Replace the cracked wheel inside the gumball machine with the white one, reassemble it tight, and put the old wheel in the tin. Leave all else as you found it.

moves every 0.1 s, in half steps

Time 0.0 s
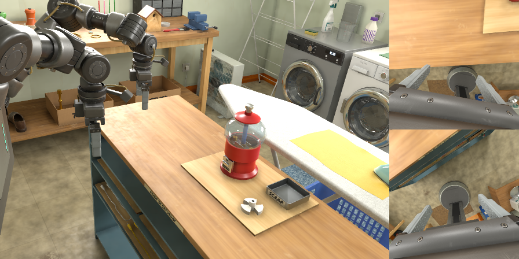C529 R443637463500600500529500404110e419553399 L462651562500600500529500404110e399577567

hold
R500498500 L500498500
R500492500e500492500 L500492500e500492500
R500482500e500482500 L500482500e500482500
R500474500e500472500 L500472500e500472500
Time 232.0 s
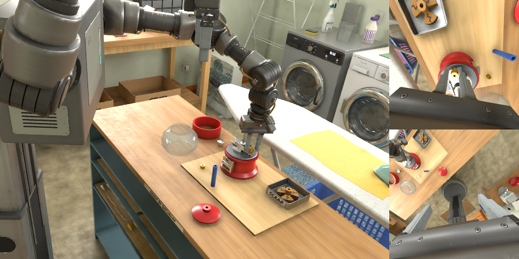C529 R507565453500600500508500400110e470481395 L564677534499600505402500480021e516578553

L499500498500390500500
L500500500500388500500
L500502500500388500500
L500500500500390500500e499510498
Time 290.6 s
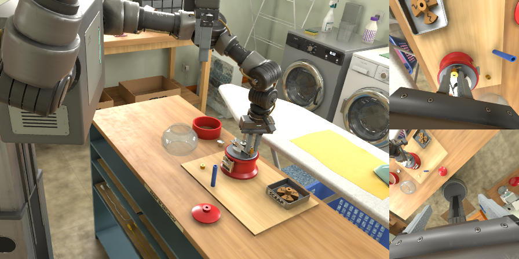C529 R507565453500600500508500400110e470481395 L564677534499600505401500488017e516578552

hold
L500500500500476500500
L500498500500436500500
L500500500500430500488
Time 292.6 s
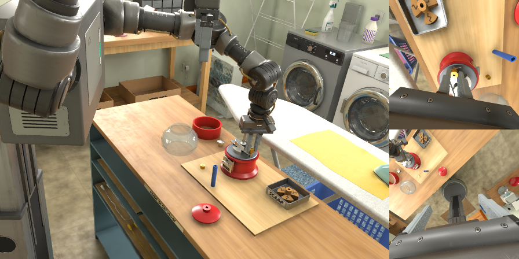C529 R507565452500600500508500400110e470481395 L564677534499600505401500488021e516577553

L500500500
L500500500500476500500
L499500498500436500500
L500500500500430500500
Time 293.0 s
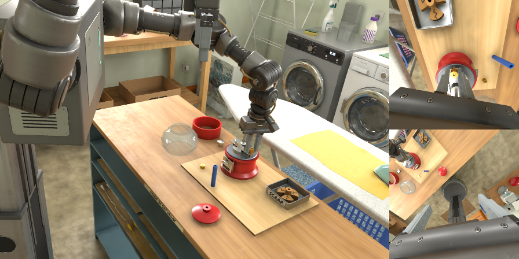C529 R507565453500600500508500400110e470481395 L564677534498600505406500467021e516579552

L500500500500462500500
hold
hold
L500500500500500500488
hold
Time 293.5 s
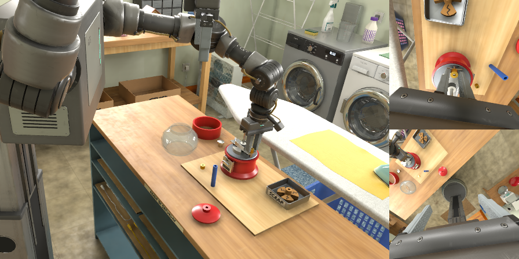C529 R507565453500600500508500400110e470481395 L564677534497600505413500451021e516580552

hold
hold
hold
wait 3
L500500500500544500500
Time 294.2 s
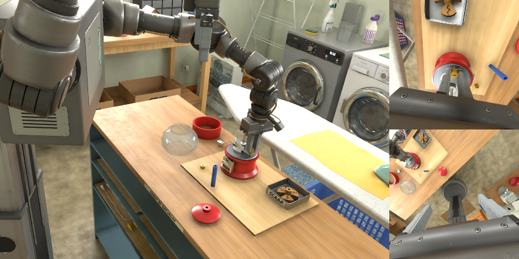C529 R507565453500600500508500400110e470481395 L564677534497600505413500451016e516580552

L500500500500580500500
L500500500500560500500e501480502
L500498500500522500500
hold
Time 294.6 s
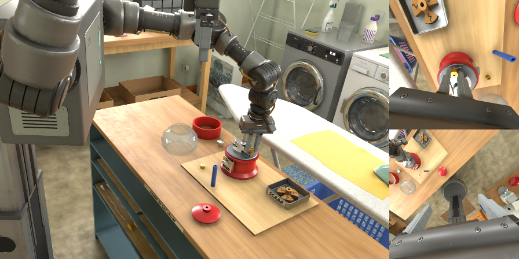C529 R507565453500600500508500400110e470481395 L564677534499600505401500488016e516577552

hold
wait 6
L500496500500500500510
L500496500500500500505
hold
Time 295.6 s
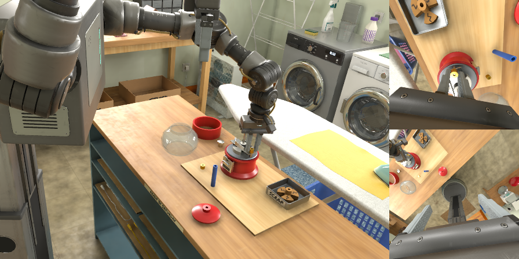C529 R507565453500600500508500400110e470481395 L564677534499600505401500488026e516577552

hold
hold
hold
hold
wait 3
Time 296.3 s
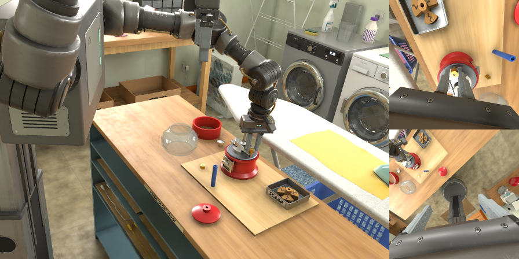C529 R507565453500600500508500400110e470481395 L564677534499600505401500488021e516577552

L497502500
hold
hold
hold
L500486500
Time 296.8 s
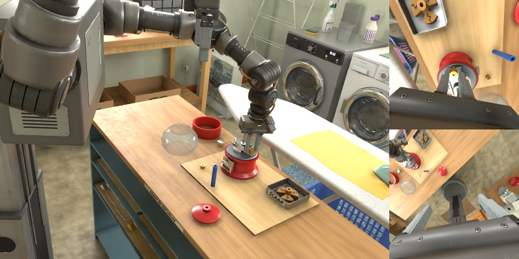C529 R507565453500600500508500400110e470481395 L564677534499600505401500488021e516577553

L495474497499496498500
L470472488497488500500
L440474477496480501503
L415478468494472499500
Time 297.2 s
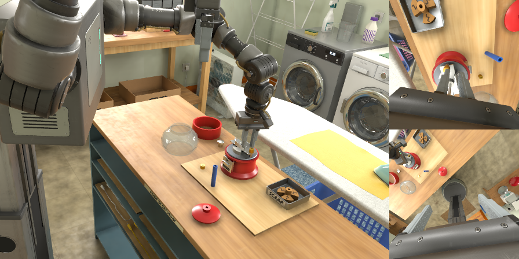C529 R507565452500600500508500400110e470481395 L558672531499600504402500480021e514573560

L400482463493466498504e478492565
L400492465493464498500
L407500475493464498500
L420518490493464498500
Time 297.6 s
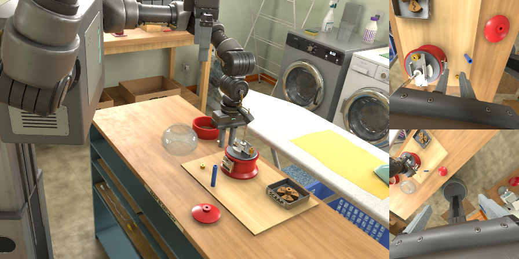C529 R507565453500600500508500400110e470481395 L537669525501600499410501456025e509573572

L435534506492464496503
L452552526492464496500
L463564543493464498500
L475570551495468497500e459544548
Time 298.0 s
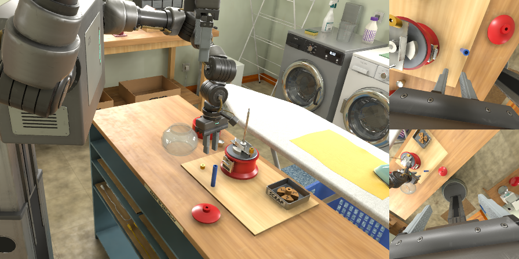C529 R507565453500600500508500400110e470481395 L526679529505600495426500433028e502583583

L483570552495472497500
L490558544496476495500
L492546535497480497500
L495530522497488497500
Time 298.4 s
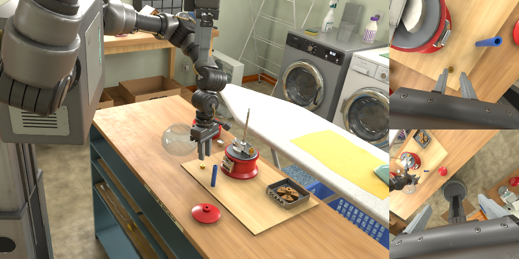C529 R507565453500600500508500400110e470481395 L523692539509599493439500421028e494591591

L497518515499492498500
L498508507
hold
hold
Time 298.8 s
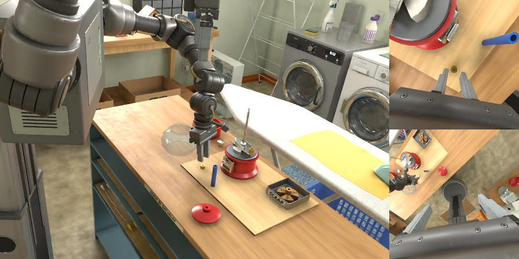C529 R507565453500600500508500400110e470481395 L523695541510599493442500418028e492592592

hold
hold
L499504498
L500510497
L502518499
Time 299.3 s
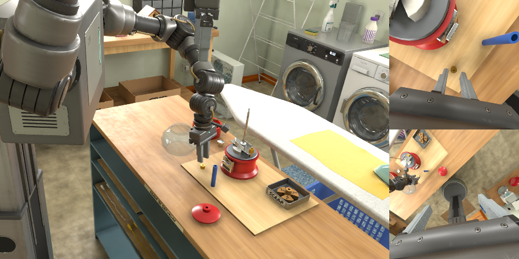C529 R507565453500600500508500400110e470481395 L523696541510599493442500419028e492593592

L500526500
L500530500
L499528498
L500520500
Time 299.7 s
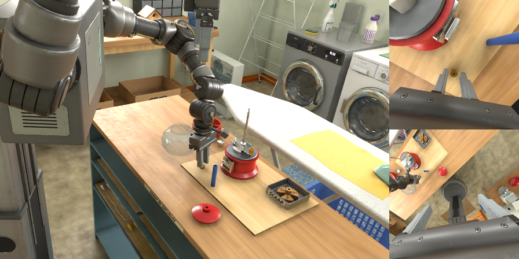C529 R507565453500600500508500400110e470481395 L523702541510599493442500419028e492597590

L500514500
hold
hold
L500498500500500500484
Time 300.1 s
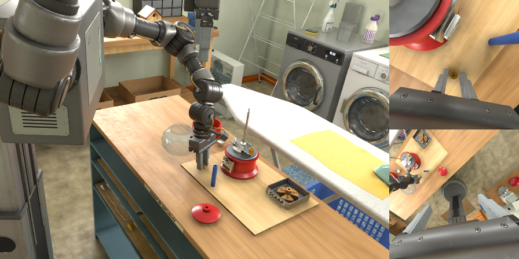C529 R507565453500600500508500400110e470481395 L523704541510599493442500419028e492598590

hold
hold
hold
hold
hold
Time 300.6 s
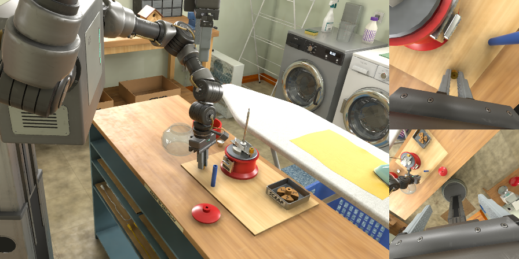C529 R507565453500600500508500400110e470481395 L523704541510599493442500419016e492598590

L500490500
L501476502e502482506
L508458509502496499500e503466513
L515444519500490500500e500458518
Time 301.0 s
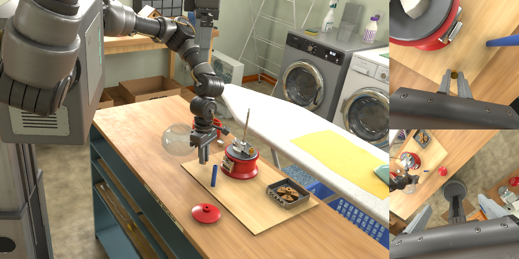C529 R507565453500600500508500400110e470481395 L524697542510599493444500417016e492595591

L531430532500482500500
L542424543500476500500
L546424547500474500500
L549426548500472500500
